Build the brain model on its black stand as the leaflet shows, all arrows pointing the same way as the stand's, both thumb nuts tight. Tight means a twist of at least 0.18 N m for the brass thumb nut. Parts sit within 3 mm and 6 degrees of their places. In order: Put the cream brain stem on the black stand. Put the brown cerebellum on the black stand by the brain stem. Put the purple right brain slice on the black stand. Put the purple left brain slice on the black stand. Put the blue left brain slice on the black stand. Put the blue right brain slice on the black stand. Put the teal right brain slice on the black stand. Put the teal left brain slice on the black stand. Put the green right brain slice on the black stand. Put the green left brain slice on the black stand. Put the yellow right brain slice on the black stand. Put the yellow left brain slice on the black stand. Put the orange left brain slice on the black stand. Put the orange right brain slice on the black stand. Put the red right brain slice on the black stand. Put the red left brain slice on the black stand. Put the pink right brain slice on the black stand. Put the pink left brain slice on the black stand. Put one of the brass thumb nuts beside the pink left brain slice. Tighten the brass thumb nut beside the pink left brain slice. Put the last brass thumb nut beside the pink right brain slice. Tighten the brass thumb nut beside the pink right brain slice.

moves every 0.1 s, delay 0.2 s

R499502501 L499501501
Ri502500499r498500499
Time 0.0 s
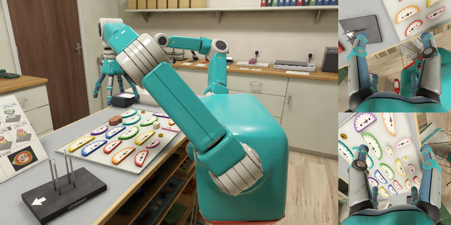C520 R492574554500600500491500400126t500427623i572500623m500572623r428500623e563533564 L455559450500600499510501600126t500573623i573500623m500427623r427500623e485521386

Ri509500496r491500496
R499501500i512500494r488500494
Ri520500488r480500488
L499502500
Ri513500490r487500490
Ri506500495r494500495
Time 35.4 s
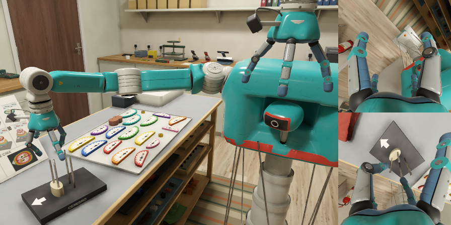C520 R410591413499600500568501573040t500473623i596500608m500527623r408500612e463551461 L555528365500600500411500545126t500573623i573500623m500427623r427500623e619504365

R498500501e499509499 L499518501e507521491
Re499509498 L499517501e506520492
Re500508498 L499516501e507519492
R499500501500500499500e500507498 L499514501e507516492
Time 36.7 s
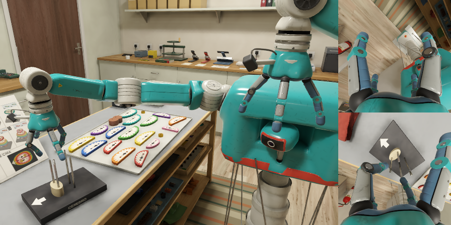C520 R410591413500600500568500573040t500473623i596500608m500527623r408500612e463559458 L555544365500600500411500545126t500573623i573500623m500427623r427500623e618521363

Re499504501
Re500506500
Re499506499
Re500505500
R499500501e500504499
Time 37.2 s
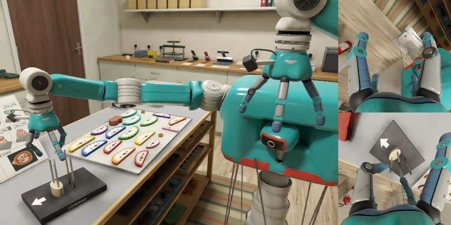C520 R410591413500600500568500573040t500473623i596500608m500527623r408500612e463559458 L555544365500600500411500545126t500573623i573500623m500427623r427500623e618521362

hold
hold
hold
B499500500
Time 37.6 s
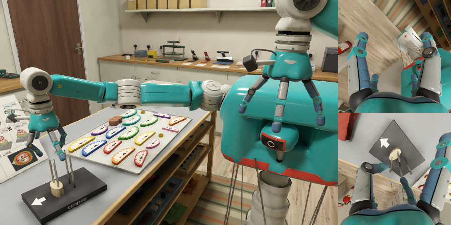C520 R410591413500600500568500573040t500473623i596500608m500527623r408500612e463560457 L555544365500600500411500545126t500573623i573500623m500427623r427500623e618521362

B490500500
B478500500
B473500500
B478500500
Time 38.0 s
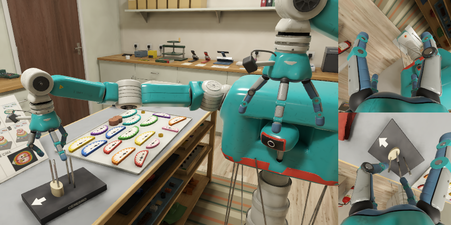C520 R411591415500600501568499573040t500473623i596500608m500527623r408500612e464560459 L556545367501600500411500545126t500573623i573500623m500427623r427500623e619521364

hold
L496502496
hold
hold
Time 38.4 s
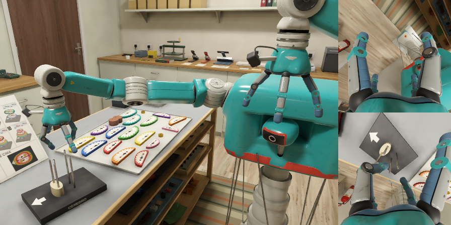C520 R415591423500600500568500573040t500473623i596500608m500527623r408500612e467560466 L560544374500600500411500545126t500573623i573500623m500427623r427500623e623521372

hold
hold
hold
B494500500
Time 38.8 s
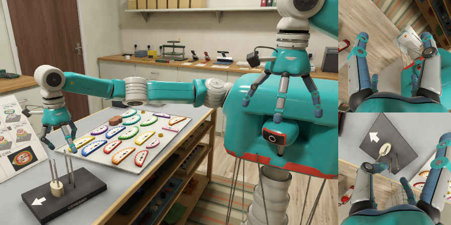C520 R415591423500600500568500573040t500473623i596500608m500527623r408500612e467560467 L560544374500600500411500545126t500573623i573500623m500427623r427500623e623521372

B480500500
B466500500
B457500500
B455500500
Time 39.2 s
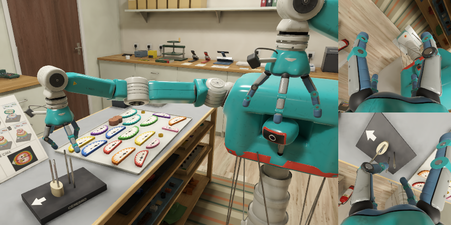C520 R417591427500600501568500573040t500473623i596500608m500527623r408500612e469560470 L562545379500600500411500545126t500573623i573500623m500427623r427500623e625521375

B460500500
B472500500
hold
hold
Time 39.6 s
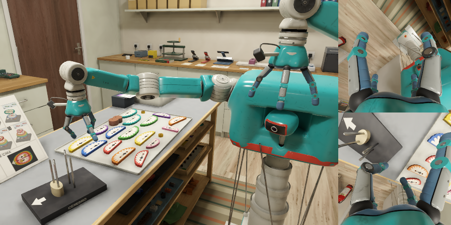C520 R425591444500600500568500573040t500473623i596500608m500527623r408500612e477560486 L571544396500600500411500545126t500573623i573500623m500427623r427500623e633521391

hold
hold
hold
hold
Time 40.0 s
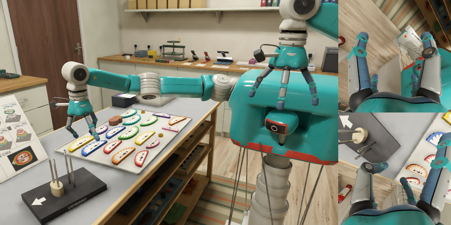C520 R426591445500600500568500573040t500473623i596500608m500527623r408500612e479561489 L571544396500600500411500545126t500573623i573500623m500427623r427500623e634521394

hold
hold
hold
R498498511500501500500t500494501m500506500
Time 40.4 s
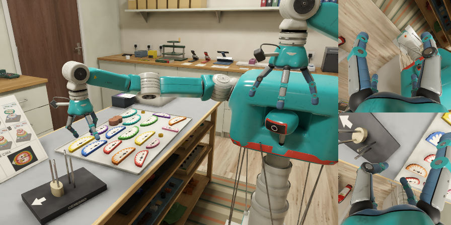C520 R426591445500600500568500573040t500473623i596500608m500527623r408500612e479560489 L571544397500600500411500545126t500573623i573500623m500427623r427500623e634521394

R497497524500503500500t500489501m500511500
R496500540499506500500t500490500e492500548 Le507501494
R496506552500510500500e494496561
R497511559500513500500
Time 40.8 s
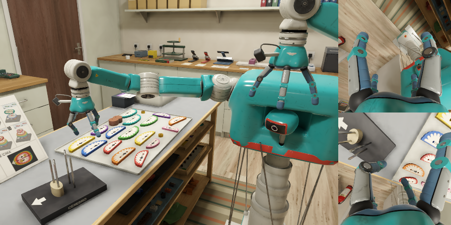C520 R426590452500600500570500571053t500466624i596500608m500533623r408500612e478561494 L571544397500600500411500545126t500573623i573500623m500427623r427500623e634521394

R497512561500515500500
R496511563500517500500
R496511562499519500500
R496511561499520500500
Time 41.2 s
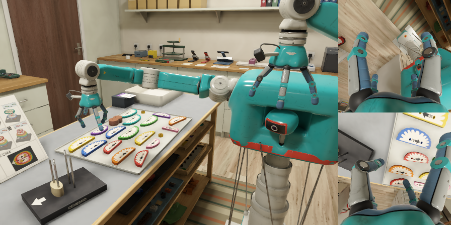C520 R426596477499600500583500555062t500463623i596500608m500538623r408500612e478559521 L571544397500600500411500545126t500573623i573500623m500427623r427500623e634521394

R497512560500520500500
R496512560500520500500e525447510
R495512562500522500500
R494513564499522500500
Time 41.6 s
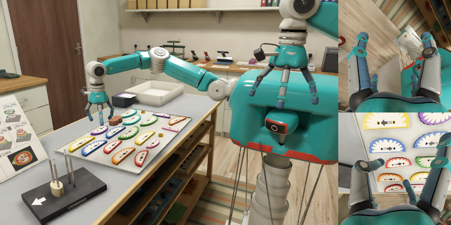C520 R426601504500600500596500528062t500463623i596500608m500538623r408500612e487542538 L571544397500600500411500545126t500573623i573500623m500427623r427500623e634521394

R495513565500521500500
R496513564500520500500
R496513563500519500500
R496514563500518500500
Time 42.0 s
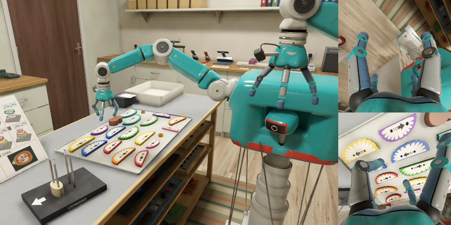C520 R426607531500600500600500496062t500463623i596500608m500538623r408500612e493533540 L571544397500600500411500545126t500573623i573500623m500427623r427500623e634521394

R496514563500516500500
R496513559501513500500
R496511552501511500500
R496509539500507500500
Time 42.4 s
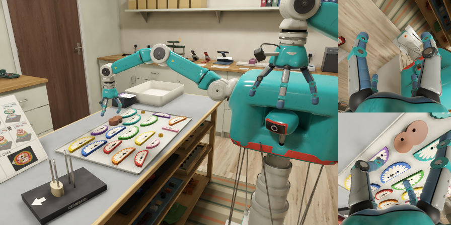C520 R426613558500600499595500470062t500463623i596500608m500538623r408500612e492537542 L571544397500600500411500545126t500573623i573500623m500427623r427500623e634521394

R496506526500504500500
R497503514
hold
hold
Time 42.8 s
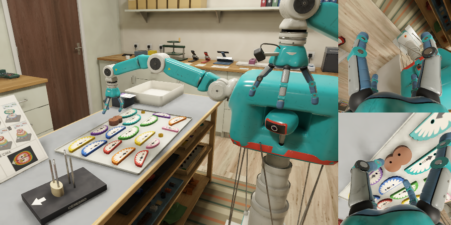C520 R426616572500600500592500461062t500463623i596500608m500538623r408500612e488546544 L571544397500600500411500545126t500573623i573500623m500427623r427500623e634521394

hold
hold
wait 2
R497501504
hold
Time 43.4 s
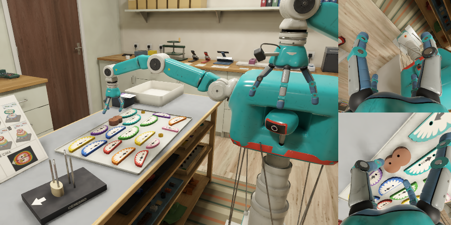C520 R426616573500600500592500461062t500463623i596500608m500538623r408500612e488547544 L571544397500600500411500545126t500573623i573500623m500427623r427500623e634521394

hold
hold
R499512503500502500500
R500523504500503500500
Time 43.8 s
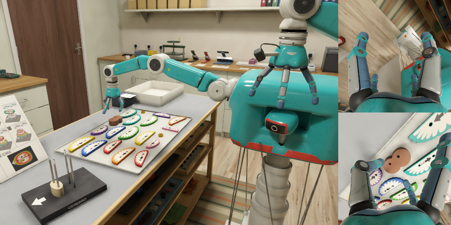C520 R426616573500600500592500461062t500463623i596500608m500538623r408500612e488547544 L571544397500600500411500545126t500573623i573500623m500427623r427500623e634521394

R500529504
R499528504500501500500
R498524503500501500500
R498519502
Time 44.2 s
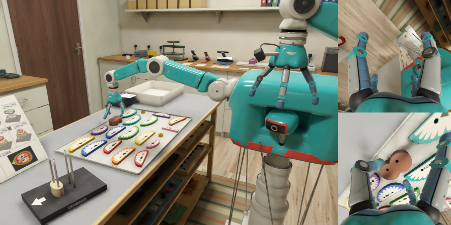C520 R427625574500600500591500459062t500463623i596500608m500538623r408500612e488550545 L571544397500600500411500545126t500573623i573500623m500427623r427500623e634521394

R498511502
hold
hold
Rt500504500m500496500
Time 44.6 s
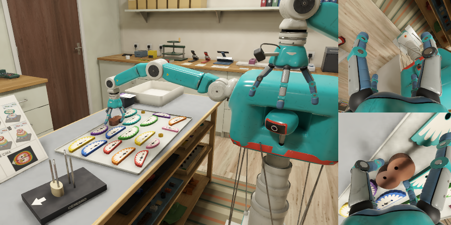C520 R427632574500600500591500458062t500463623i596500608m500538623r408500612e487554545 L571544397500600500411500545126t500573623i573500623m500427623r427500623e634521394

R497501502t500510500m500495500
Rt500505500m500495500
Rt500505500m500495500
Rt500501500m500498500
Rt500515495i498500502m500478493r497500498
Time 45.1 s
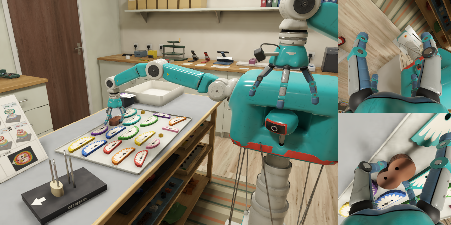C520 R427632574500600500591500458052t500469623i596500608m500534624r408500612e487554545 L571544397500600500411500545126t500573623i573500623m500427623r427500623e634521394

Rt500527486i495500504m500462479r499500500
Rt500535479m500453467r503500502
Ri495500504r506500504
Ri495500504m500453467r506500504
Ri495500504r503500502
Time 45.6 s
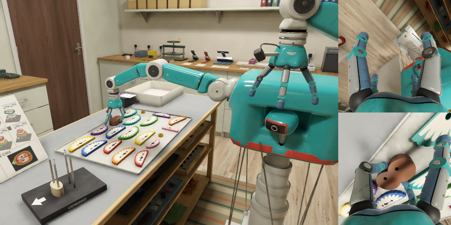C520 R427632574500600500591500458047t500472622i592500612m500532623r409500613e487554545 L571544397500600500411500545126t500573623i573500623m500427623r427500623e634521394

Ri494500504
Ri494500504r499500499
R497498502i494500504
R497490502i494500503
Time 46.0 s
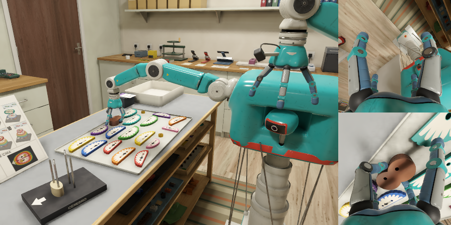C520 R427632574500600500591500458047t500472622i586500616m500532623r417500619e487554545 L571544397500600500411500545126t500573623i573500623m500427623r427500623e634521394

R498479500i495500503
R501469491500498499500
R504463479499496499500i496500502
R506467464500492500500
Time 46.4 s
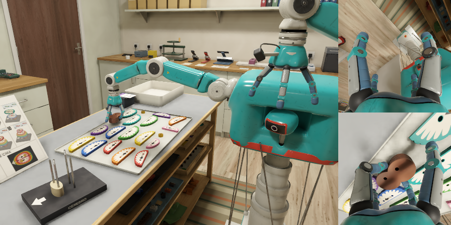C520 R427626573500600500591500458047t500472622i580500620m500532623r419500620e487551545 L571544397500600500411500545126t500573623i573500623m500427623r427500623e634521394

R509473452500487500500
R510477447500483499500
R510479447500480499500
R510480447500478499500
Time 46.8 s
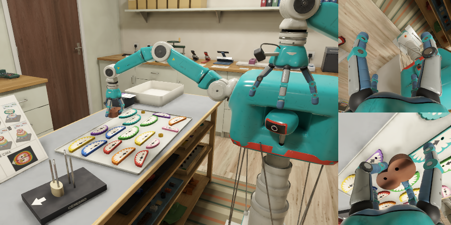C520 R430612555500600500596500473047t500472622i577500621m500532623r419500620e493534543 L571544397500600500411500545126t500573623i573500623m500427623r427500623e634521394

R511479446499478500500
R511479446499477500500
R511479446500476499500
R511481446500476499500
